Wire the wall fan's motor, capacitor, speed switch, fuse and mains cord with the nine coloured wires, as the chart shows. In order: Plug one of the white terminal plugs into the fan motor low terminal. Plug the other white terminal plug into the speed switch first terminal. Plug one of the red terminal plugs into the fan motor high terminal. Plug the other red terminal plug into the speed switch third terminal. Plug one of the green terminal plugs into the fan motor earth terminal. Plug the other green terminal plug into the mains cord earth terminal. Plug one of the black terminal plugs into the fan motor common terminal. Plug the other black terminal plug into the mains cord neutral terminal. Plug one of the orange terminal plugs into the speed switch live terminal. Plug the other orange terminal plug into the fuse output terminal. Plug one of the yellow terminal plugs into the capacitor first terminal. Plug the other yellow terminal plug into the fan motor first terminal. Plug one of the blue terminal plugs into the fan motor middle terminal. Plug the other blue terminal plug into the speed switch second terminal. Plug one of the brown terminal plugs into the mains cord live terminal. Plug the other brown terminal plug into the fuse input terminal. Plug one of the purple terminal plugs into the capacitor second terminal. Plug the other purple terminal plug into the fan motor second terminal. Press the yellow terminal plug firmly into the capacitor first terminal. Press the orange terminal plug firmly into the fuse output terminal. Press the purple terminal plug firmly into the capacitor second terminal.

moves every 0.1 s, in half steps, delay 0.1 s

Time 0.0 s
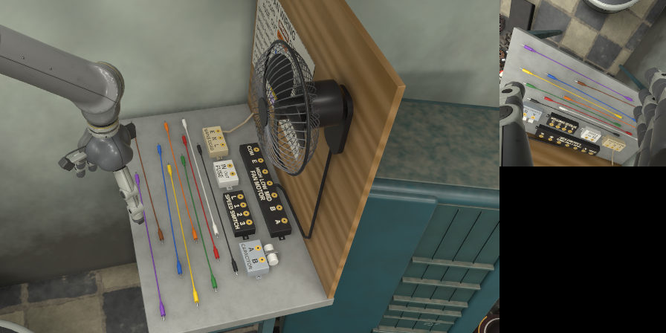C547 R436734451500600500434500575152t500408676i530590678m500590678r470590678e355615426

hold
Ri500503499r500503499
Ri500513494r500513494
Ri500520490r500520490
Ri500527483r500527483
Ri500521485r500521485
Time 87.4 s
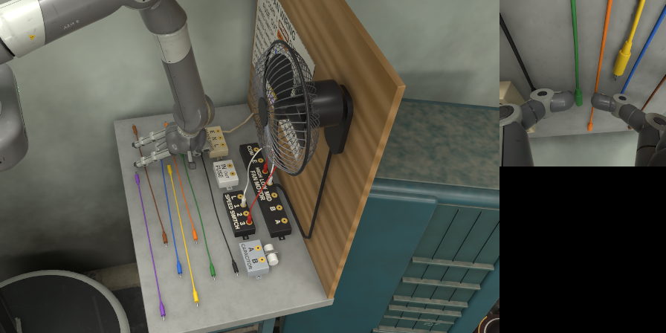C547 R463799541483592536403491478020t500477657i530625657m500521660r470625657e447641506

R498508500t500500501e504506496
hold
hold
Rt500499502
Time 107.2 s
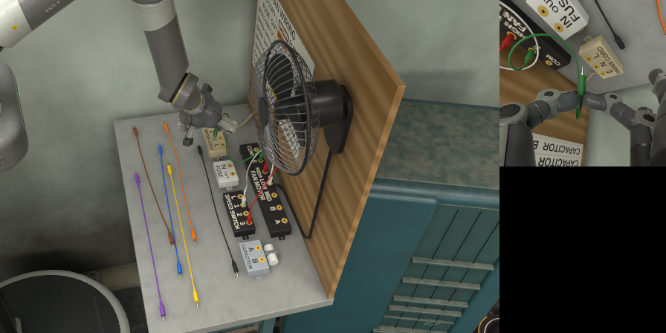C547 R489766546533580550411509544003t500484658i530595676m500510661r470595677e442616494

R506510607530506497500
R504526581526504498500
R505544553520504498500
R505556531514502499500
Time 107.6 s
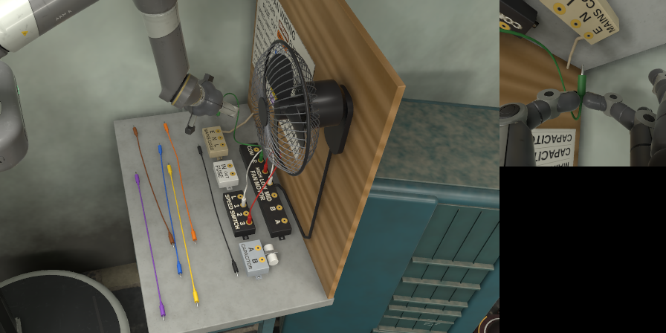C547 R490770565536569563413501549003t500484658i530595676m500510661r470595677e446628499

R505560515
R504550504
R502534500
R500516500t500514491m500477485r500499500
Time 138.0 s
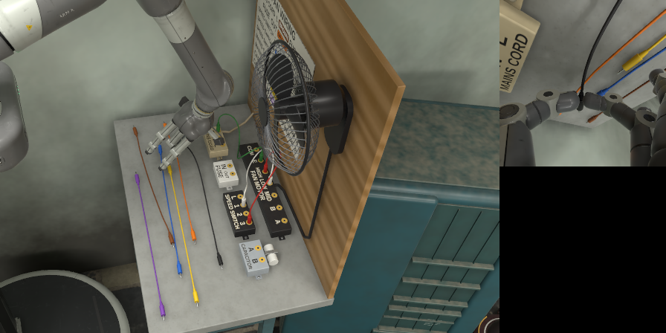C547 R463789548465592519435491425003t500484658i530595676m500510661r470594676e438641519

R486492545503498490500
R493490527506498480500
R503480510507496469500t500507495i500499500
R510468501508494461500
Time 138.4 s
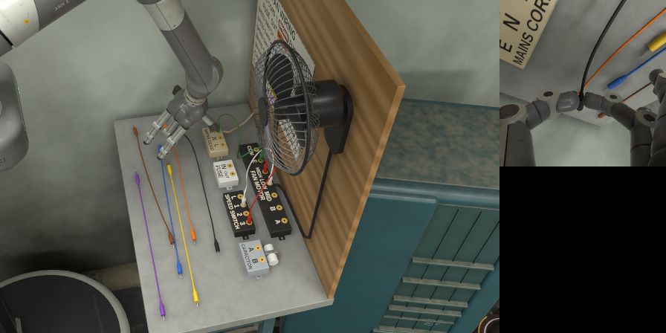C547 R462786555478595522437503423003t500484657i530595676m500510661r470594676e432634522

R514462497506496460500t500509495m500486492r500501500
R519460494504498462500t500510494m500484490
R523462494501498464500t500509495m500486491r500499500
R523464494499498468500t500507496i500499501m500488493r500498501
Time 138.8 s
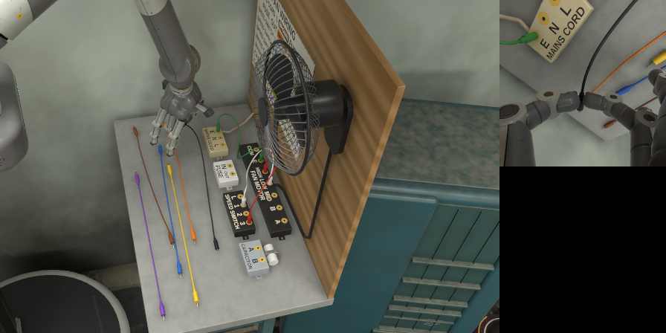C547 R466778554506597525443524422003t500484657i530594676m500510661r470595676e432620514

R527468493499500468500t500508495m500486491r500499500
R533472493497500468500t500510494i500500501m500484490e552492417
R545470490493502465500t500511493i500501500m500482488r500501500
R553474495491502463500t500512492m500479486
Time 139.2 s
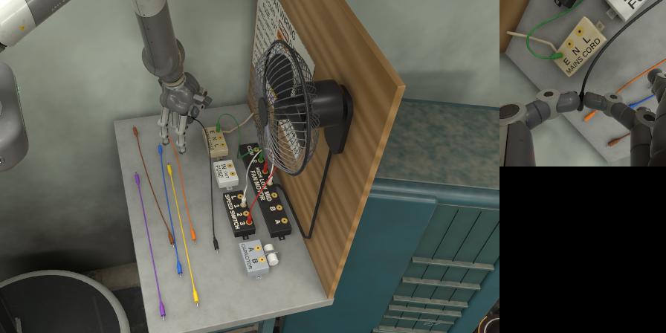C547 R474771552529593522450535421003t500484657i530594677m500510661r470594676e439616500

R567482494486502458500t500514491m500477484
R589488488478502456500
R608490484466502457500t500515491m500476484e471534576
R616490485458502460500e472550580
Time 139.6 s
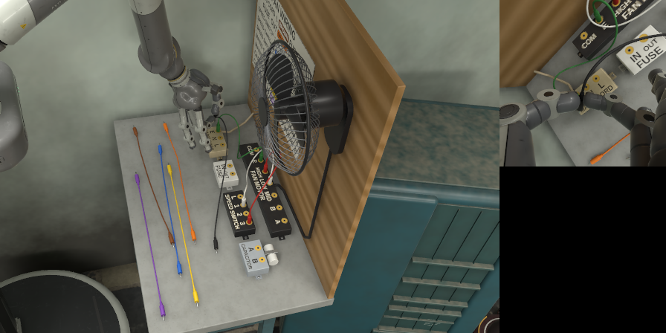C547 R494767549557582507461535415003t500484657i530595677m500511661r470595677e436620509

R616496487453498465500e479562570
R608504486452496473500e493576556
R586522488454494482500
R559540492461494488500m500474482
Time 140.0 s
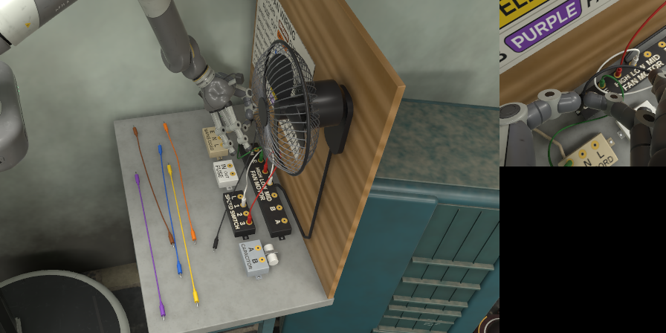C547 R516769545572567483468510406002t500485657i530595677m500511662r470595677e435636520

R530554497476496494500
R514558499490498497500t500514492m500473481
R508546499
R504528500
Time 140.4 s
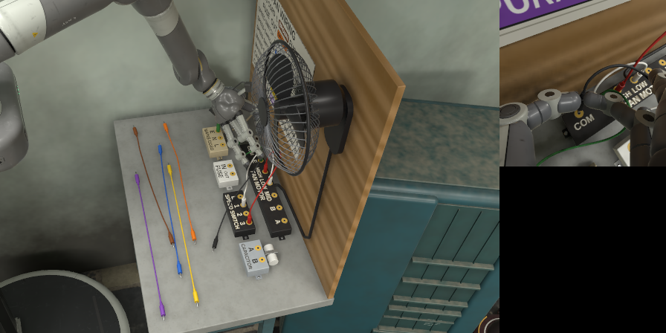C547 R521780544574563476470499405002t500485657i530595677m500511663r470595677e436651524

R500512502t500513493i500499500m500475483
Rt500510495i500498500m500480487r500497501
R500500500t500507497i500498501m500485490
Rr500499500
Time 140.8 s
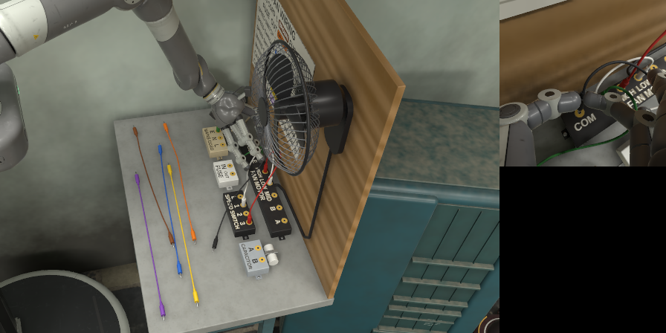C547 R521781545574563477470500405002t500485658i530593677m500511663r470593677e436652524

Ri500501500
Ri500501499r500502499
hold
R502504500498500500500
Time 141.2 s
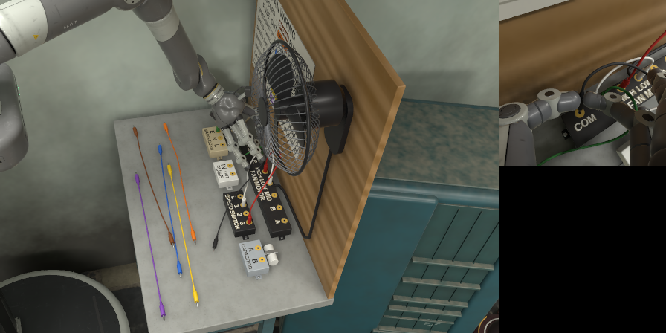C547 R521781545574563477470500405002t500485659i530593677m500510663r470593677e436652524

R504512502492500501500
R504516504490500503500
R502514502
R498510500
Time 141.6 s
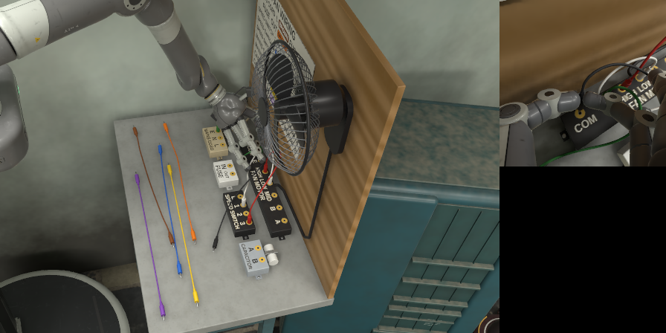C547 R522784545573563473470494405002t500485659i530594676m500510662r470594676e436657525

R498506500
R496506500502500504500
R492506501505500511500
R488508501508500517500t500510494i500501500m500483489r500501500
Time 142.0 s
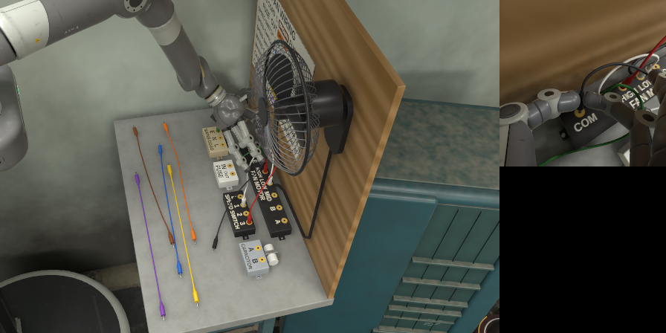C547 R521785545571565475470495405003t500484659i530594676m500510662r470594676e437656524

R484508500512502521500t500511493m500481487
R484510500514502523500t500513492m500479486
R492512499514500523500t500514491m500477484
R500512498510500519500t500516490m500475482
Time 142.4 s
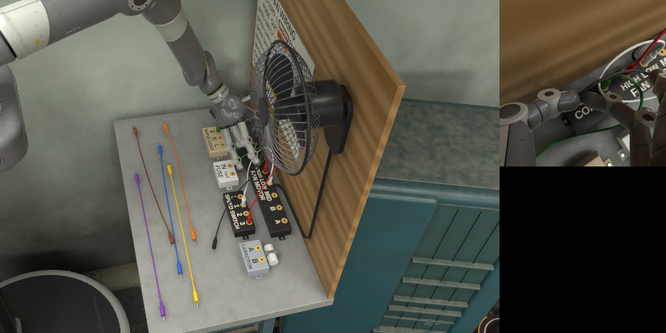C547 R518786545560578481470499405003t500484659i530595676m500510662r470595676e443650516

R500514498m500474482
R498518500
R498522500
R500522500
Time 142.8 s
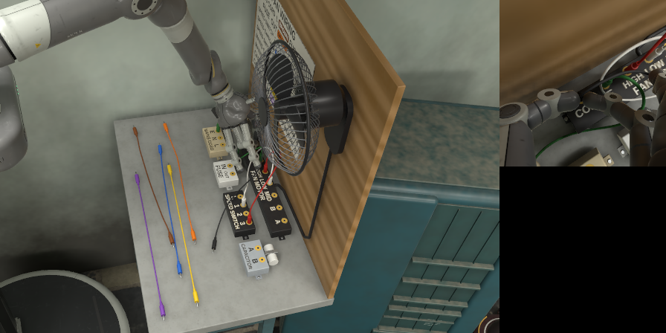C547 R519788545557580482470500405003t500484659i530595676m500510662r470595676e444651514

R502516498
R502516498
hold
hold
R502510498
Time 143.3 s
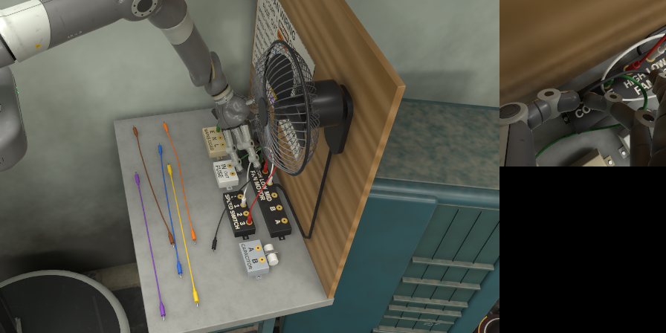C547 R519788545557580482470500405003t500484659i530595676m500510661r470595676e444651514

R502504498
R502500498
R502498498
hold
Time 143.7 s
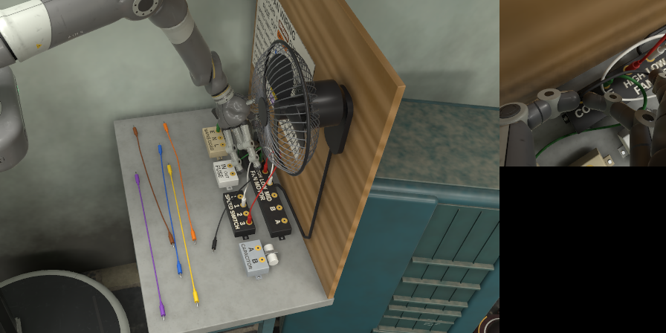C547 R519788545556581482470500405002t500484659i530595676m500510662r470595676e445650514

R502498498
hold
hold
Rt500515490i500503499m500477484r500503499
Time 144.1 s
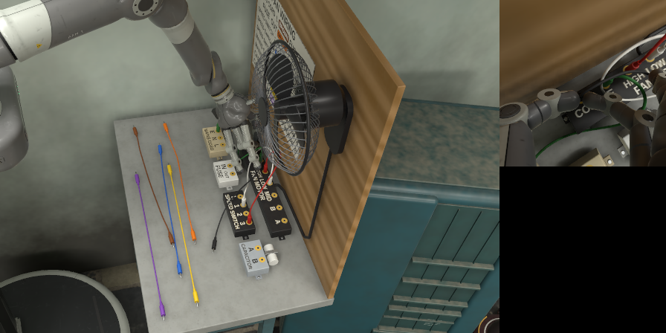C547 R519788545556581482470500405002t500484659i530595676m500510662r470595676e445650514

Rt500506495i500514492m500490491r500514492
Rt500497499i500517490m500505497r500520489
Rt500493500i500525483m500510498r500526482
Rt500492500m500511500r500524482
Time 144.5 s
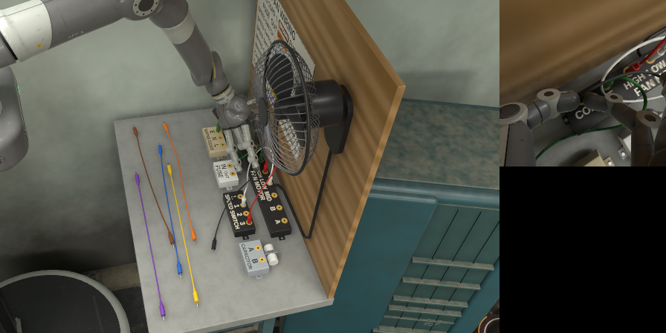C547 R520787545557581482470500404008t500482658i530613666m500513659r470612667e445650513

Rt500495500m500508501
Rt500498499i500504496m500503500r500509492
Rr500505495
R500496500i500501499m500499500r500504496
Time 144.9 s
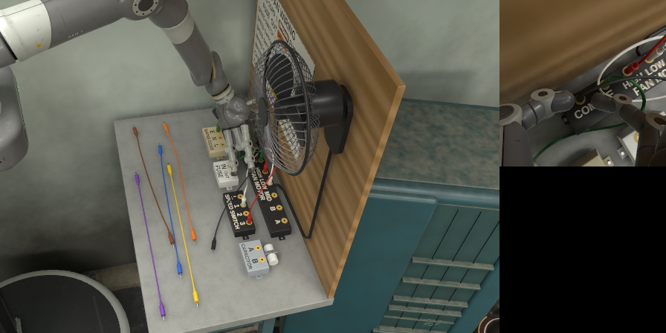C547 R519787545556581482470500405020t500478658i530624657m500521660r470623658e445650514

R498488500r500502498
R498478500r500504496
R498466500
R493456491
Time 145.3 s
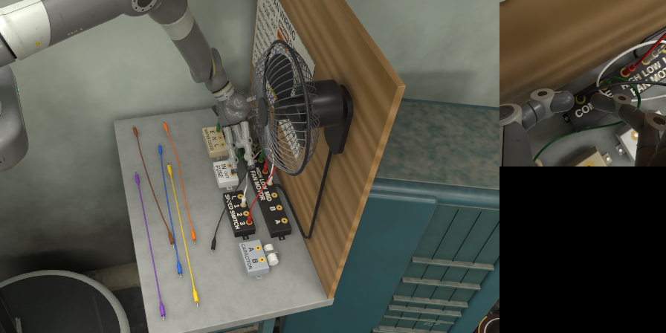C547 R519783545556581482470500405019t500477658i530625657m500520660r470622659e444646513

R490450479r500503498
R484450460
R479452442502504498500
R475460429505512492500
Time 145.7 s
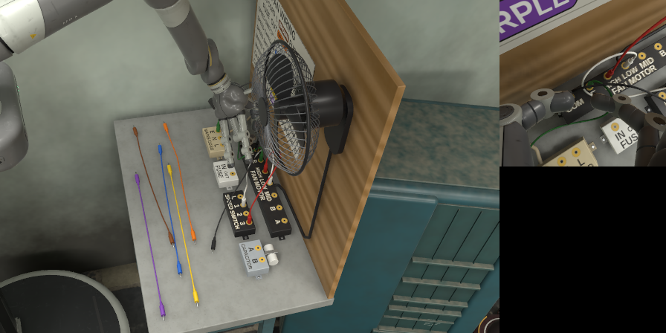C547 R515772537557580483469501405019t500477658i530625657m500520660r470624657e442632509

R471472423510522483500e480456500
R469486423514532477500e481474506
R469498421516538477500e487490509
R470504417518540480500
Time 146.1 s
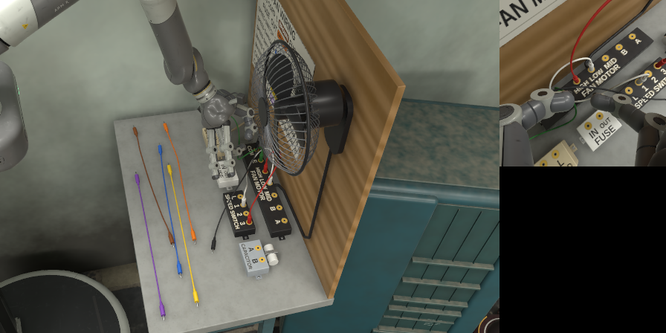C547 R509768520564574478451517415019t500477658i530625657m500520660r470625657e438625510

R468510413524544482500
R468514411527548487500
R469514409527548495500
R470512411526548502500
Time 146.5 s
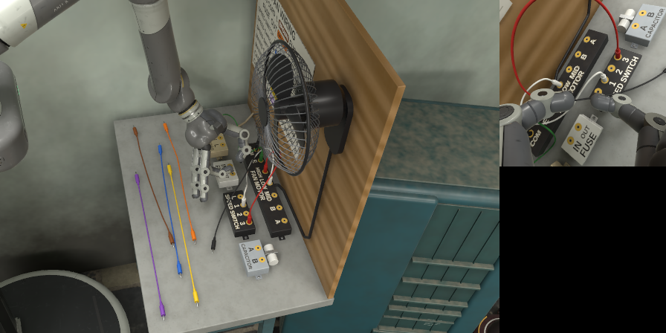C547 R502770500562573470428537442019t500477658i530625657m500520660r470625657e440624506

R472512413525548508500
R474514419523546516500
R479516430520542520500e524484434
R485518444516538524500e526492434
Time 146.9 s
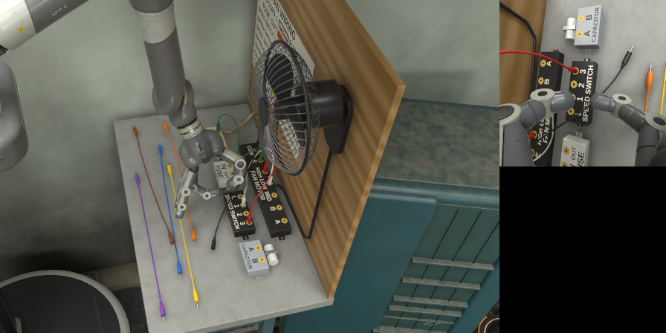C547 R495773482543584465410537477019t500477658i530625657m500520660r470625657e445620493

R488522457512536525500e528504434
R493524467509532527500
R496528474507530527500
R498528480505530529500
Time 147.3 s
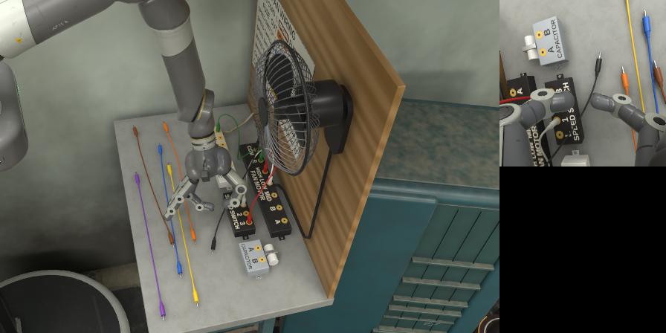C547 R493779474517592464402520504019t500477658i530625657m500520660r470625657e452623478

R500528484503530530500
R501524488501530530500
R501520492499528530500
R500514496500522526500e522562458
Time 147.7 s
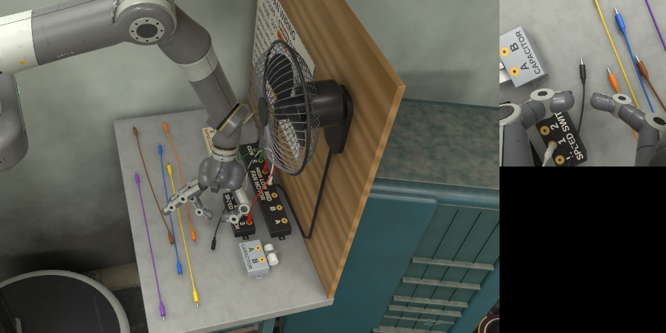C547 R492784471487593464404497526019t500477658i530625657m500520660r470625657e459636465

Re511534471
hold
hold
hold
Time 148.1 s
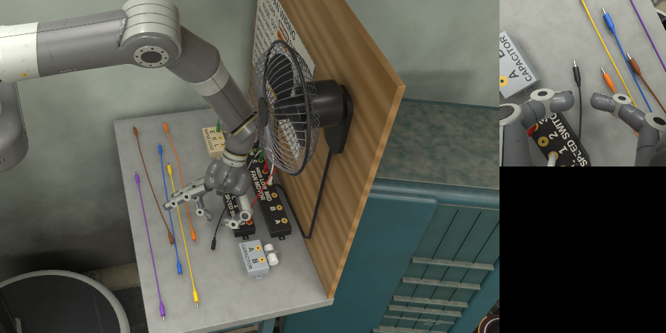C547 R492785471481592465405491531019t500477658i530625657m500520660r470625657e460640461

R500512496
R499526490
R495542485
R496552482500498500500
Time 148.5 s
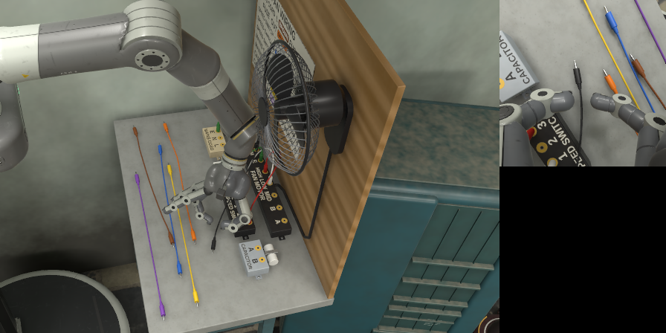C547 R492790469480592465405491531019t500477658i530625657m500520660r470625657e461644461

R498550484
R497540490
R498528496500498498500
R500516500
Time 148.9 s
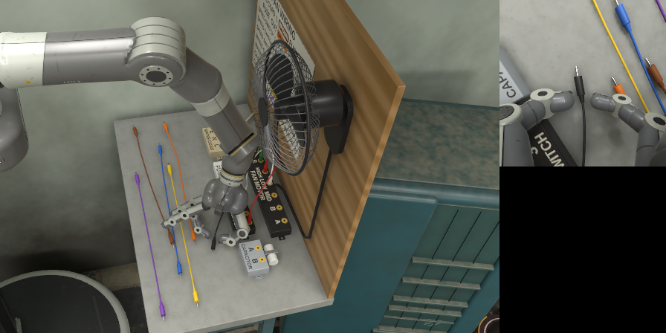C547 R491799466481592465405492529019t500478657i530625657m500520660r470625657e462652461

R498508502
Rt500499502
hold
Rt500498503
Rt500502502m500496500
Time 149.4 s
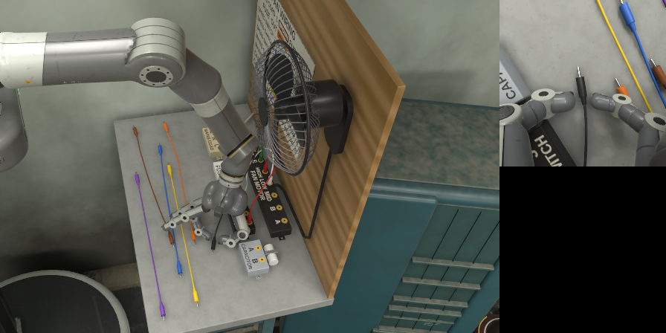C547 R491800466482592465405493529018t500479656i530625657m500520660r470625657e462651461

Rt500503502m500495500
Rt500503501m500495500
Rt500503501m500495500
Rt500503501m500495500
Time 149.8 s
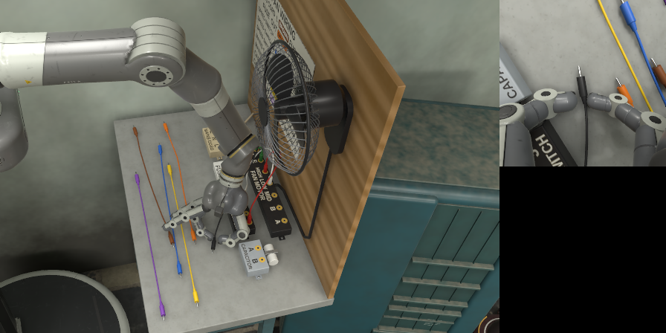C547 R492800466482592465405493529009t500482657i530625657m500514660r470625657e462651462

Rm500495500
Rt500503501m500495500
Rt500503501m500495500
Rt500501500i500499501m500496497r500499501
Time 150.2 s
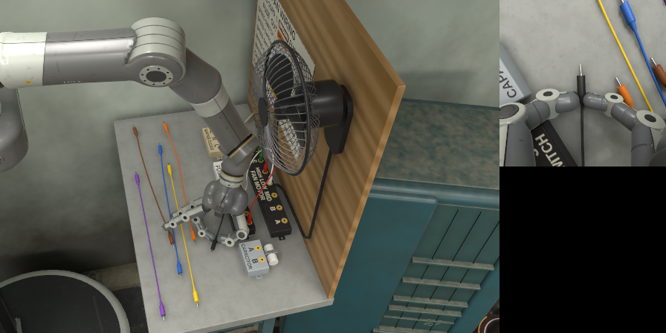C547 R492799467482592465405493529004t500484657i530625657m500511661r470625657e462651462

Rt500506496i500494505m500487491r500494505
R496508500t500511493i500493506m500480485r500493506
Rt500513493i500492506m500478485r500492506
Rt500514493i500492506m500477484r500492506
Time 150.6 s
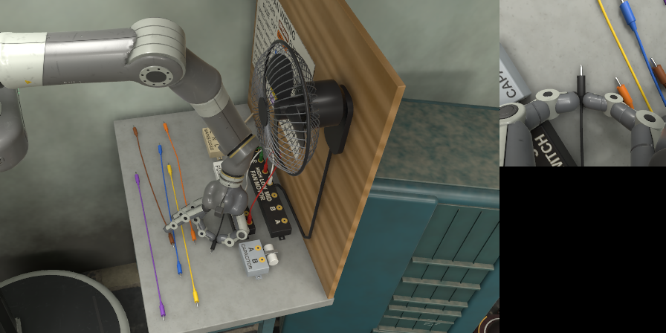C547 R492800467482592465405492529003t500484657i530618662m500510660r470621660e462652461

R496500502500500502500i500492506
R496492500i500492505r500492506
R498480500i500492505r500492506
R500472500t500512493i500492505m500478486r500492505
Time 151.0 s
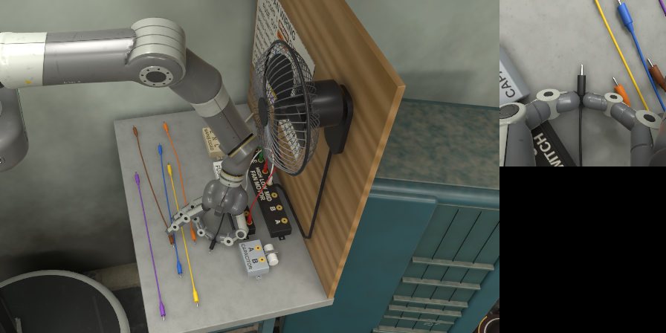C547 R491798467481592465405491529003t500484658i530608669m500510660r470613666e462650461

R500474500t500509495i500492505m500484490r500492505
R500482500t500507496i500492504m500489493r500492505
Ri500492504r500492505
Ri500494503m500489494r500492505
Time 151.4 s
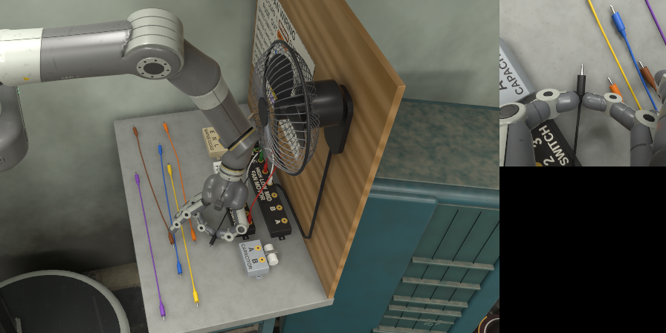C547 R491793467481592465405492529003t500483658i530598674m500510660r470604672e461646461

R498500500i500495502r500491504
hold
R500498500502500498500
R500490502511500489500
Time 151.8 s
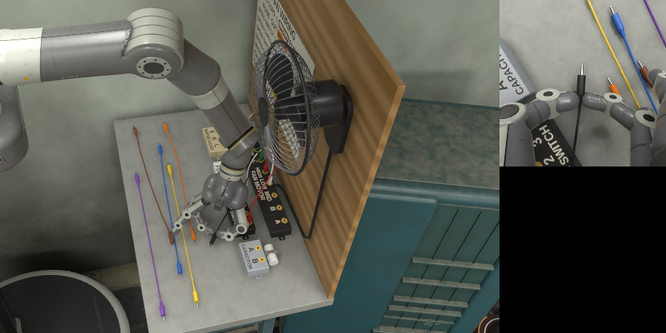C547 R491793467482592465405492529003t500483658i530593677m500510661r470595676e461646460

R497476506524498480500
R497458512531498475500t500508495i500501500m500488493
R496448520535498471500t500509494m500486491
R496442526535496473500t500511493m500484490
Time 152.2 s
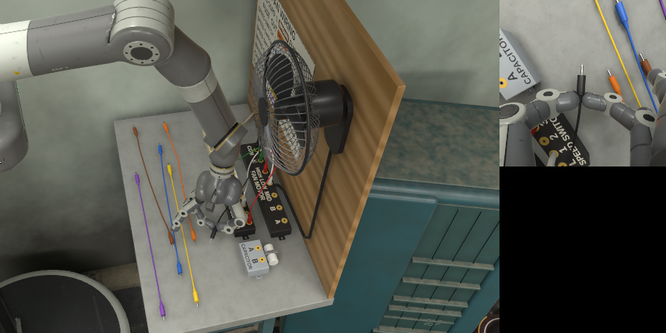C547 R491786470500599485404504527003t500483658i530594676m500510661r470595676e456629453

R496442526533496475500t500512492m500482488
R498450526530496477500t500513491m500480486
R497460528528496481500t500515490m500478485
R497470532526496484500
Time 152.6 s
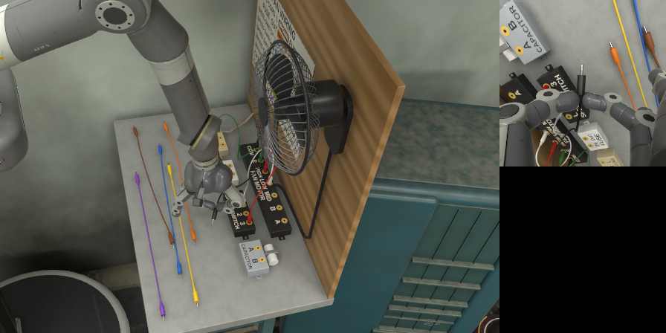C547 R491774476517598508405515526003t500483658i530594677m500510661r470595676e449614454

R497476536523494486500t500516490m500477484
R498480544524494484500
R501482554526494482500
R501486570530492483500
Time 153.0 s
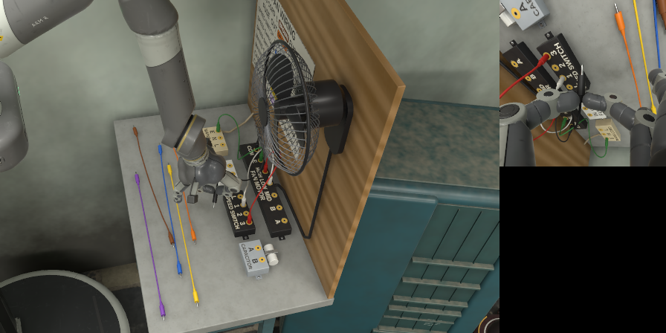C547 R491770487528592527406521526003t500484658i530594677m500510661r470595676e446610470

R500492588534490483500
R502496607538488484500
R501498619537488487500
R500496625535488495500
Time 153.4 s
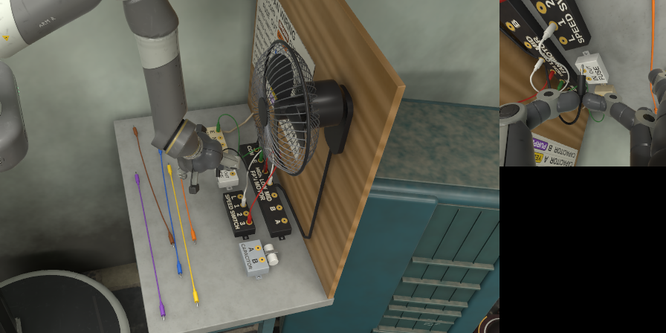C547 R491768510534578552406525524003t500484658i530594677m500510661r470595676e449616473

R502494627532488501500
R502494627527490507500e520538500
R502494627523492512500
R503498621519494516500
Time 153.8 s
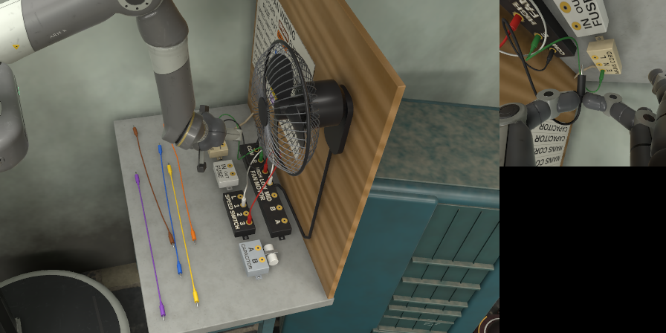C547 R491766538527567569404516522003t500484658i530594677m500510661r470595676e453624474

R502506609516494518500
R504524583512496517500
R505540557509498515500
R503552532505500509500t500516490m500475483
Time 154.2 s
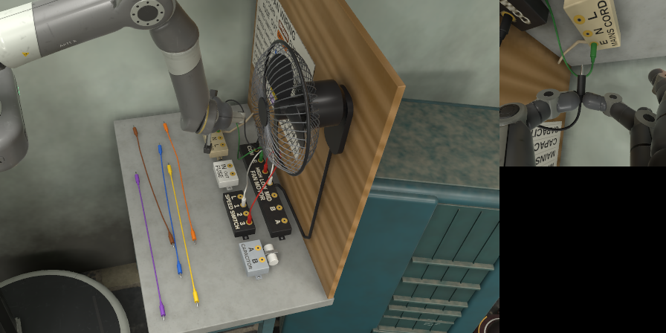C547 R491771557516563576402502520003t500484658i530594677m500510661r470595676e456635478

R501556514502500504500
R499544506
R502528502
Rt500515491m500477485r500499501
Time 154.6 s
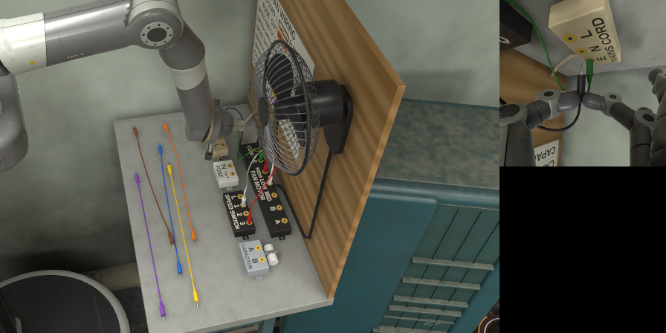C547 R491781560515563576402500519003t500484659i530594677m500510661r470595676e459645480

R500504500t500512493i500498501m500482489r500497501
R500500500t500509495i500497501m500487492r500497502
Ri500499500r500499501
Rr500501500
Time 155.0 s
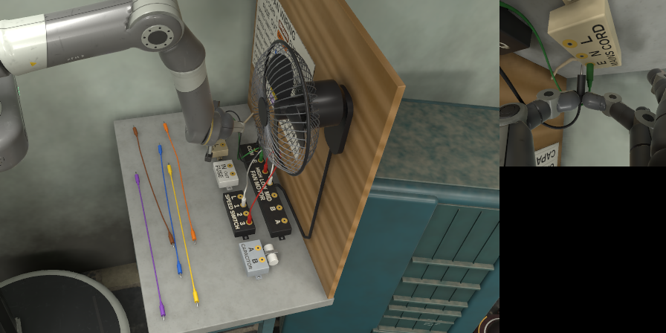C547 R492781560515563576402500520003t500484659i530592677m500510661r470593677e459645480

Ri500502499
R500504498
R502512498
R502516500
R500514500
